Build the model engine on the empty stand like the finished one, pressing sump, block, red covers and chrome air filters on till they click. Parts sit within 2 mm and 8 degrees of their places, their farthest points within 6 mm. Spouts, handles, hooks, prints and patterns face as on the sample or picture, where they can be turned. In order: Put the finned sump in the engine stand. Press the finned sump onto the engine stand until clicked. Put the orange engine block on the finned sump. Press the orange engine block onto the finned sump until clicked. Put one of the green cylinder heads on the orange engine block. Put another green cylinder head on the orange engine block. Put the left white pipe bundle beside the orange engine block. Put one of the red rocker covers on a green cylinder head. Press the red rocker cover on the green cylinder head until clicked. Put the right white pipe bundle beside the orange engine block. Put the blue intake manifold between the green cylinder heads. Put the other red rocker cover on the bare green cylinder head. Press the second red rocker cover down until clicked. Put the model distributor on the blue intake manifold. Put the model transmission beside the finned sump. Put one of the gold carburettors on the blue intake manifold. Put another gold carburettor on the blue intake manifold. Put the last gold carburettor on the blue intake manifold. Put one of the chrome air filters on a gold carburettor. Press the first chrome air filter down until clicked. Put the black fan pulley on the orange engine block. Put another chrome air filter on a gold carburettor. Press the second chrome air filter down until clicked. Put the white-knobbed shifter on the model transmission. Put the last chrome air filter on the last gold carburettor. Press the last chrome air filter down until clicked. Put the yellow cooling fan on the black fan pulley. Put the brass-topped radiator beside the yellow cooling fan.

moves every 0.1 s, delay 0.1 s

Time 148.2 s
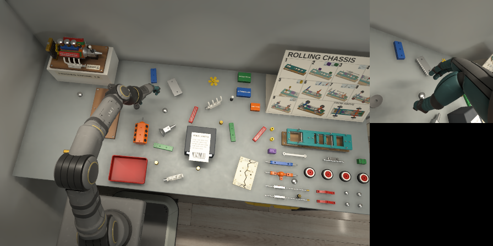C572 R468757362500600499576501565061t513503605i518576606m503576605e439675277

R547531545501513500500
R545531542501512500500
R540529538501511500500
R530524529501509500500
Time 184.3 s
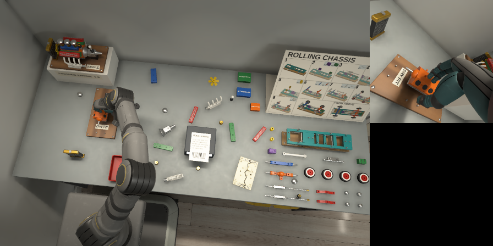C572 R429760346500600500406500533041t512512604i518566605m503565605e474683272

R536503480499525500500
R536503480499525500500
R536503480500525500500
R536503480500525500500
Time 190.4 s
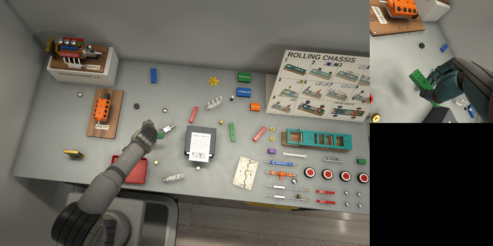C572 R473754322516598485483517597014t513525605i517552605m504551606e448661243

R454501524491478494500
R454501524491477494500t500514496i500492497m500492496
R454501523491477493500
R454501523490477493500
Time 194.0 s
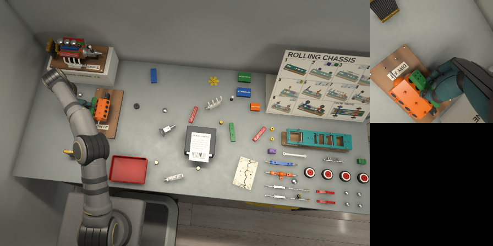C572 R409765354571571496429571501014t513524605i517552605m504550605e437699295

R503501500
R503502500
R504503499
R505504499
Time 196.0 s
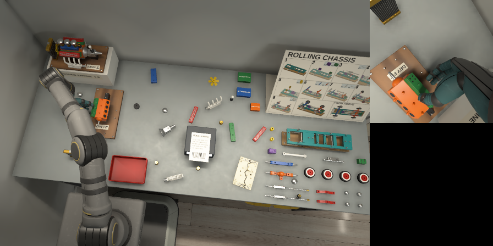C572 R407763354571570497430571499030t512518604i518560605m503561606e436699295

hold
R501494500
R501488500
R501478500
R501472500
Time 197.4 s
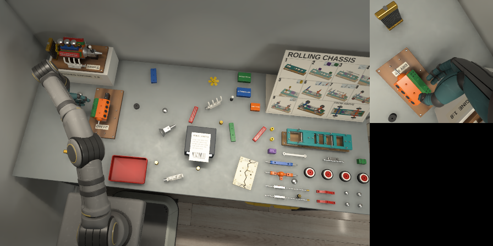C572 R407752354571570497430571499030t512518604i518560605m503561606e435696293

B500479500
B500467500
R502499499 B501456500
B501447500
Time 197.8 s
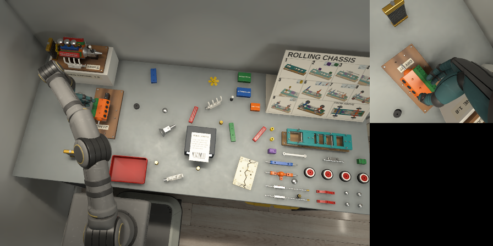C572 R414752354571570497430571499030t512518604i518560605m503561606e442695293

B501440500
B500434500
B501430501
R501499500 B501428501
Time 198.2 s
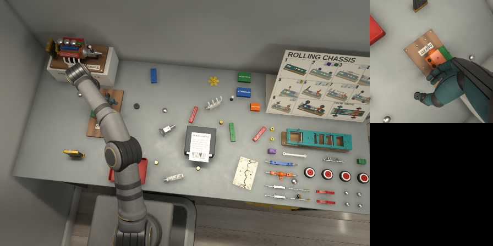C572 R434752352571570497430571499030t512518604i518560605m503561606e466695290

B501428500
B500431500
B500435500
B501442500
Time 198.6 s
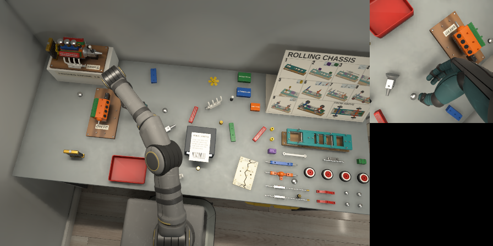C572 R467752349571570497430571499030t512518604i518560605m503561606e494696288

B501449500
B501459500
B500469500
B500481500
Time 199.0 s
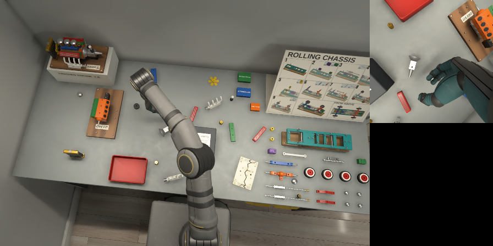C572 R488752347571570497430571499030t512518604i518560605m503561606e515696286

hold
hold
hold
hold
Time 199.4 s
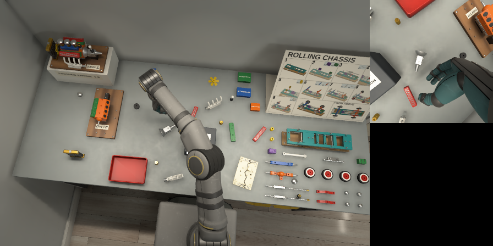C572 R493752346571570497430571499030t512518604i518560605m503561606e520695285

hold
R507499499500500502500t500497500i500504500m500503499
R514500497500500505500t500494500i500506500m500506499
R530501494500499509500m500505500
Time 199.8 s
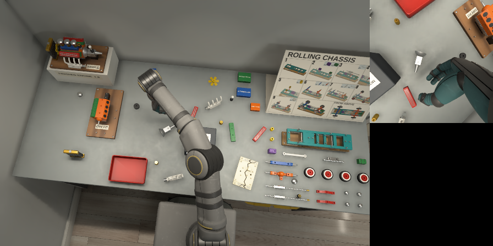C572 R493752346571570497430571499030t512518604i518560605m503561606e520695285

R545503490500499514500
R559504488500498518500
R567505486500498520500
R571506485500498521500
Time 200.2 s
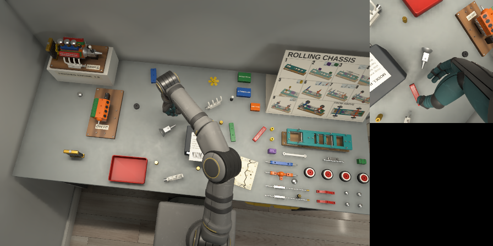C572 R504753344561579498421561498041t512512604i518566605m503566605e534689281

R571507485500498521500e562497469
R572507485500499522500
R572507485500499522500
R572507486500499522500
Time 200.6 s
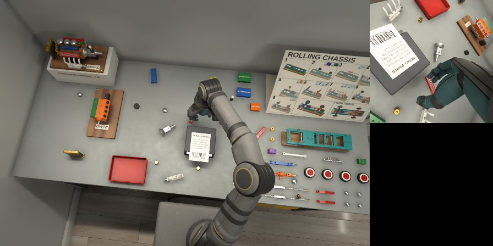C572 R526756339541591499409541496042t512512604i518566605m503566605e554686271

R571509486500498521500
R563517487500498520500
R553525490500498519500
R536537493500498516500
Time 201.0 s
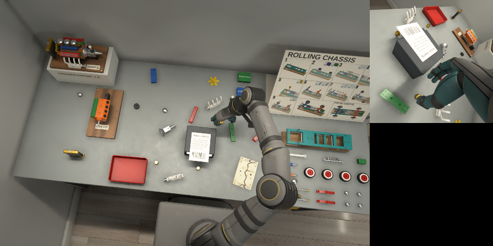C572 R548759335518598500402518494042t512512604i518566605m503566605e570692263

R521545496500499513500
R510542498500499509500
R504533499
R501519500500500502500
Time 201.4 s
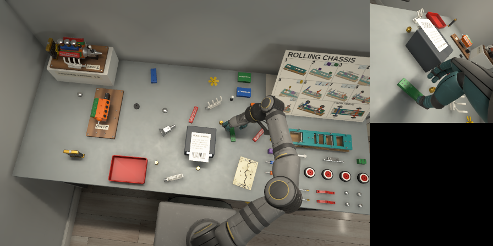C572 R557772333502600500400502493042t512512604i518566605m503566605e577704263

hold
hold
hold
hold
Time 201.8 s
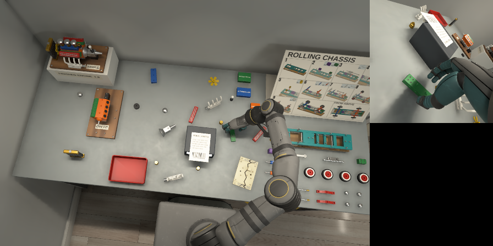C572 R557776333500600500400500493042t512512604i518566605m503566605e577707264

hold
hold
R499499500
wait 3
R500509500t500503500i500497500m500497500
R500517500t500505500i500495500m500495500
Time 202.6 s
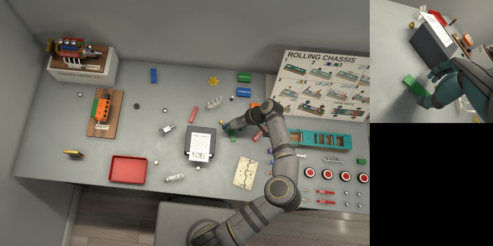C572 R557776333500600500400500493041t512512604i518566605m503566605e577707264

R500520500t500505500m500495500e503513502
R500517500t500504500i500495500m500495500
Rt500504500i500496500m500495500
R500505500i500496500m500495500
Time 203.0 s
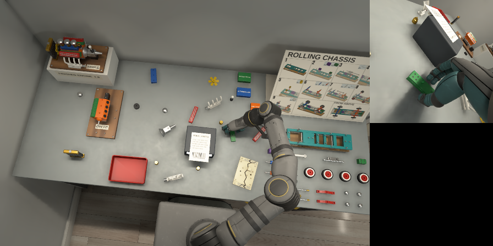C572 R557782333500600500400500493031t513517604i518560605m503560605e578710264

Rt500504500i500496500m500495500
Ri500496500m500495500
Rt500504500i500496500m500495500
Rt500504500i500496500m500495500
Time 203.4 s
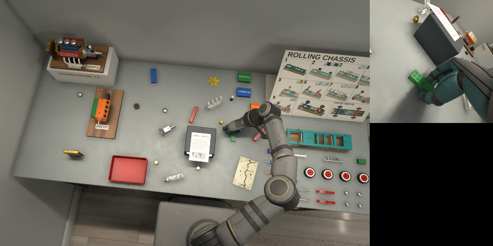C572 R557783333500600500400500493022t513521604i518555605m503554605e578711264

Rt500504500i500496500m500495500
Rt500499500i500496500m500499500
Ri500495500
Rt500505499i500498499m500498499
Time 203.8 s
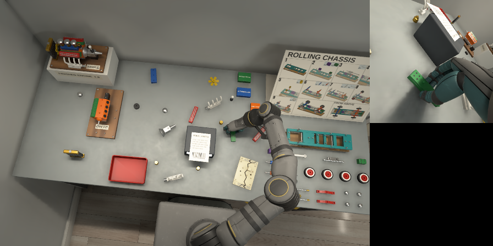C572 R557783333500600500400500493017t513522605i518552605m503551606e578711264

Rt501512497i500496498m500496498
Rt502517496i500494498m500494498
R500496500t501515496i500493498m500495498
R500490500500500501500
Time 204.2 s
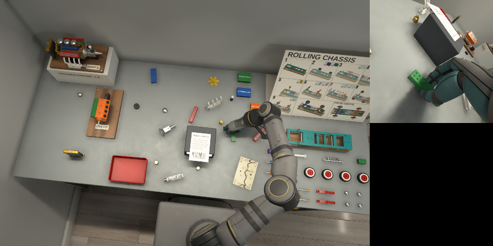C572 R557783333500600500400500493014t513524604i518551605m503551605e578711264

R501477500500500503500i499492497m501494498
R501461500500500506500
R498449501500501509500
R491445502499501512500
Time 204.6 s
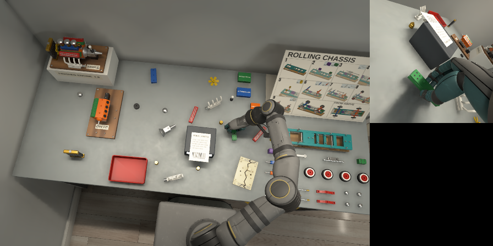C572 R557777333497600500400497493014t513524604i518551605m504551606e578709263

R479453504499502515500
R463467506499502518500
R448481508499502520500
R437492510499502521500
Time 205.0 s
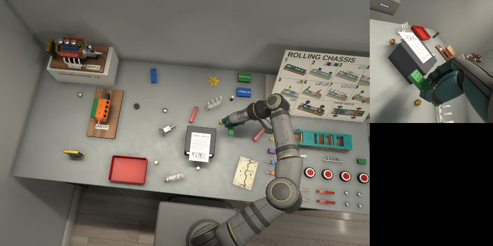C572 R549761334480598499402480495014t513524604i517551605m504551606e578706262

R431497511499502521500
R429500511499502520500e498523512
R428500511499503519500
R428501511500503517500
